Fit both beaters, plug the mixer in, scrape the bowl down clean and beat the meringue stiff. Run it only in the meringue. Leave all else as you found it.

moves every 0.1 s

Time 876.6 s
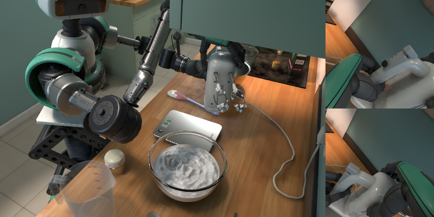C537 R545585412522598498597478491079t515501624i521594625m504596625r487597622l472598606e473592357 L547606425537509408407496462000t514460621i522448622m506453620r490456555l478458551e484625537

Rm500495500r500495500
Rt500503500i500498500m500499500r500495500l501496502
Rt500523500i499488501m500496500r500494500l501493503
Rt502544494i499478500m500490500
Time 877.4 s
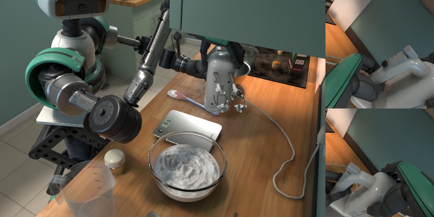C537 R545585412521598498597479491074t515504624i521592625m504594625r487593622l473590609e473592357 L547606425537509408407496462000t514460621i522448622m506453620r490456555l478458551e484625537

hold
hold
L498499500499500500500t503476489i499508497m499515488
Lt501492497i500503499m500506496
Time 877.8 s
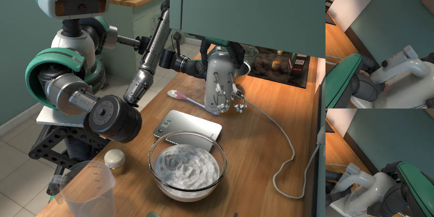C537 R545585412521598498597479491074t515504625i521591625m504593625r487593622l473589609e473592357 L547606425537509408407497462000t514460621i522448622m506453620r490456555l478458551e484625537

L498498501499500501500t500501500i500499500m500500501r500500501
Lt500501500m500499500r500500501
Lt500501500i499498500r500499500
Lt500501500i500498500m499499499r500500499
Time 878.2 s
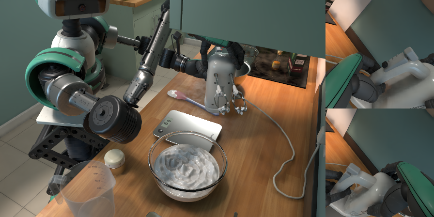C537 R545586412521598498597479491074t514504625i521591625m504593625r487593622l473589609e473592357 L547605425537509408407496462000t514463621i523445623m506450622r490456556l478458551e484625538

Lt500505501i500494501m500493500r500501501l500501501
Lt501515502i501484502m500479502r500502503l500500503
Rt506556485m501484499r500492500 Lt501522502i501479502m500470502r500503508l501502505
Lt501521502i501479502m499470502r500503508l500501503
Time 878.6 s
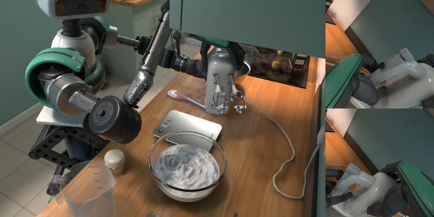C537 R545586412521598498597479491074t515504625i521591625m503593625r487592621l473589609e473593356 L547605425537509407407496463030t514476623i523431624m506431624r490458559l478459554e484625537

Lt500513501m500485501r500502505l501502504
Lt500507500m500497501r500500502
L499500500t500505500r500500502l501501503
Lt501504500
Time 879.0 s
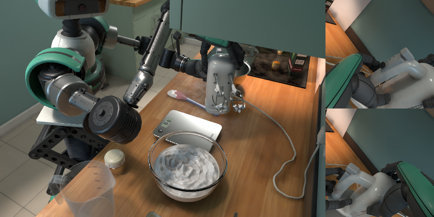C537 R545586412521598498597479491074t516504625i521591625m504593625r487592621l473589609e473593356 L547605425537509408407495462056t515488624i524418626m506417625r490459565l479461558e484625538

Ll500500502
hold
hold
hold
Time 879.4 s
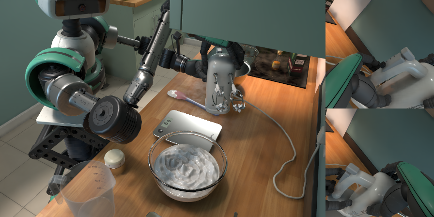C537 R545586412521598498597479491074t516504625i521591625m504593625r487592621l473589609e473592356 L547606425537509408407495463058t515491624i524418626m506418625r490460566l478461560e484625538

Lt500500501
Rt503556484r501492500 L499500500
Lt500499500
Lt500498500
